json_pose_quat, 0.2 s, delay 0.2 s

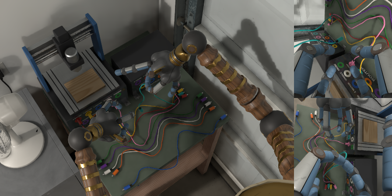R 770 -229 1145, 30 50 -81, 81 -59 -7, 0, tips 0 -6 163, 128 0 172, 0 9 163, -116 0 177. L 787 -109 986, 26 -72 -64, -82 19 -54, 62, tips 0 41 179, 40 0 178, 0 -41 179, -40 0 179. Base. Camera 157 167 2301, 42 -27 -87, -58 -81 -3
{"right": {"position": [0.770, -0.229, 1.145], "rotation": [0.168, -0.852, -0.423, -0.257], "gripper": 0.000, "thumb": [0.000, -0.006, 0.163], "index": [0.128, 0.000, 0.172], "middle": [0.000, 0.009, 0.163], "ring": [-0.116, 0.000, 0.177]}, "left": {"position": [0.787, -0.109, 0.986], "rotation": [0.093, 0.483, -0.767, 0.413], "gripper": 0.062, "thumb": [0.000, 0.041, 0.179], "index": [0.040, 0.000, 0.178], "middle": [0.000, -0.041, 0.179], "ring": [-0.040, 0.000, 0.179]}, "base": [0.000, 0.000, 0.000]}

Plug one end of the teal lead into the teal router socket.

{"right": {"thumb": [0.000, 0.003, 0.156], "index": [0.129, 0.000, 0.171], "middle": [0.000, -0.004, 0.153]}, "left": {"thumb": [0.000, 0.040, 0.179], "index": [0.041, 0.000, 0.178], "ring": [-0.040, 0.000, 0.178]}}
